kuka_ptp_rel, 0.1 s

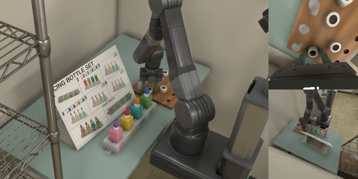R joints 30 47 105 0 28 -152, 380 -259 33, 0 0 -100, -85 -53 0, 47. Torso joints 487. Base. Camera -210 1024 1242, 35 -67 -65, -86 -51 6

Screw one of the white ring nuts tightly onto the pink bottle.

PTP_REL {A1 0.08, A2 0.12, A3 0.01, A4 0.01, A5 -0.13, A6 -0.09}
GRIP(7.5)
